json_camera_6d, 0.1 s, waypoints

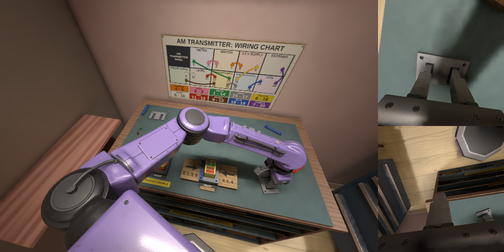R 463 323 331, 0 67 75, -98 -14 13, 0. L 338 231 635, 5 67 74, -5 -74 67, 38. Base. Head 36 48. Camera 664, 0 -67 -74
{"right": {"position": [0.463, 0.323, 0.331], "rotation": [-0.193, 0.731, -0.654, -0.981, -0.143, 0.131], "gripper": 0.000}, "left": {"position": [0.338, 0.231, 0.635], "rotation": [-0.997, 0.073, 0.006, -0.050, -0.742, 0.669], "gripper": 0.038}, "base": [0.000, 0.000, 0.000], "head": [0.623, 0.837]}

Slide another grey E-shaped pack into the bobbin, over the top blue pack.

{"right": {"position": [0.463, 0.322, 0.331], "rotation": [-0.185, 0.728, -0.660, -0.983, -0.135, 0.126], "gripper": 0.000}, "left": {"position": [0.338, 0.238, 0.643], "rotation": [-0.997, 0.071, 0.010, -0.047, -0.742, 0.669], "gripper": 0.038}, "base": [0.000, 0.000, -0.001], "head": [0.609, 0.834]}
